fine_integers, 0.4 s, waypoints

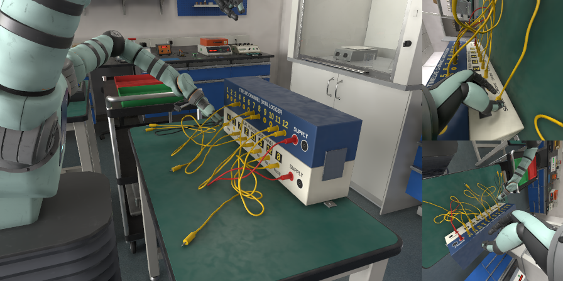R 504 -98 452, 45 -38 -80, 0 90 -43, 9, tips 13 24 104, 13 54 105, 5 37 63. L 618 296 56, 63 4 -77, -12 99 -5, 9, tips 13 -24 104, 13 -55 105, 5 -37 63. Base. Camera 218 -733 458, 31 87 -39, 94 -34 -1
50388,-9766,45194,-1443,26118,-5916,861,1276,2423,10424,1324,5424,10528,499,3664,6267,61800,29588,5556,-1649,24467,-69,939,1275,-2409,10444,1290,-5529,10500,519,-3688,6261,0,0,0

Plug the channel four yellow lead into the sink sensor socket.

50348,-9751,45200,-1439,26110,-5916,876,1290,2431,10425,1237,5522,10535,493,3664,6277,61279,29669,6021,-1653,24099,-131,902,1275,-2374,10437,1280,-5367,10489,516,-3690,6184,-7,4,-1
